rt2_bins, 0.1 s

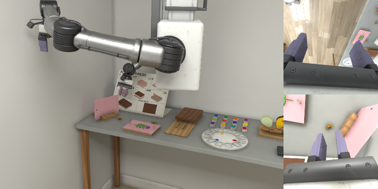R 356 -526 179, 20 39 -90, 97 3 23, 24. L 595 -18 560, 4 -6 -100, -27 -96 5, 94. Base. Camera -1 1304 774, 12 -95 -30, -99 -13 1

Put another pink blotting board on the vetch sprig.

0 135 119 134 140 132 108 190 128 128 128 128 128 128 0 128 128 128
